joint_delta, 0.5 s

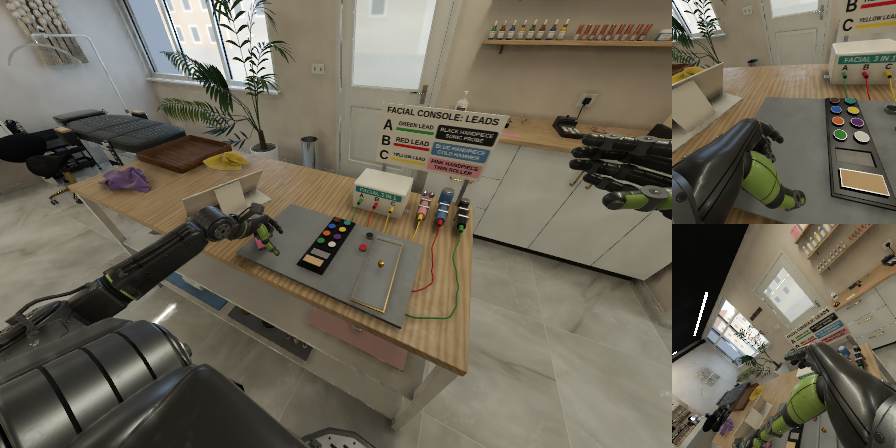R joints 49 29 -1 125 -104 71 -97, 430 -94 461, -2 99 -10, 99 4 10, 96, tips 15 -12 123, 21 106 124, 4 106 125, -13 107 122, -28 104 102. L joints -23 62 24 110 57 -52 53, 441 455 74, 27 -39 -88, -83 -56 0, 54, tips 15 0 124, 15 -94 125, 7 -44 74, -10 -40 66, -21 -39 60. Torso joints 442. Base. Camera 95 44 571, 66 38 -65, 50 -87 0

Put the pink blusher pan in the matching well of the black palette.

L503452545468368441628499t500500500i500501500m500500500r500500499l500500500 B500500500
